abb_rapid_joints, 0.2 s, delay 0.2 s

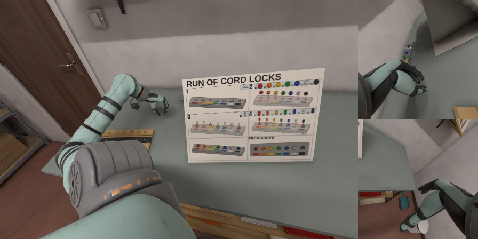R joints 104 82 -65 132 -129 102 -136, 428 -185 278, -1 0 -100, 100 0 -1, 81, tips 13 -10 103, 18 89 104, 3 90 105. L joints -31 48 59 105 111 -93 -4, 231 613 72, 1 0 -100, -100 5 -1, 12, tips 12 -27 105, 20 -51 105, 5 -52 105. Torso joints 228. Base. Head 62 39. Camera 105 77 517, 26 68 -68, 88 -46 -13
T_ROB_R: MoveAbsJ [104.0,81.6,-65.0,132.1,-129.4,102.4,-135.6], vmax, fine, tool0;
T_ROB_R: g_MoveTo 80.6;
T_ROB_R: Set_thumb [12.6,-10.4,103.3];
T_ROB_R: Set_index [17.8,89.0,104.3];
T_ROB_R: Set_middle [3.4,89.6,105.3];
T_ROB_L: MoveAbsJ [-30.8,47.7,58.6,104.9,110.9,-92.5,-3.9], vmax, fine, tool0;
T_ROB_L: g_MoveTo 12.4;
T_ROB_L: Set_thumb [12.4,-26.7,104.8];
T_ROB_L: Set_index [20.3,-51.3,104.9];
T_ROB_L: Set_middle [5.4,-52.0,105.1];
Set_torso [227.9];
Set_base [0.0,0.0,0.0];
Set_head [62.5,39.4];

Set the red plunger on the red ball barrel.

T_ROB_R: MoveAbsJ [104.0,81.6,-65.0,132.1,-129.5,102.4,-135.6], vmax, fine, tool0;
T_ROB_R: Set_thumb [12.6,-10.3,103.3];
T_ROB_L: MoveAbsJ [-42.8,33.8,67.0,116.9,115.6,-93.8,-5.7], vmax, fine, tool0;
T_ROB_L: g_MoveTo 12.6;
T_ROB_L: Set_thumb [12.5,-26.0,104.8];
T_ROB_L: Set_index [20.3,-51.4,104.9];
T_ROB_L: Set_middle [5.4,-51.6,105.1];
Set_base [0.1,-0.2,0.0];
Set_head [62.4,39.4];
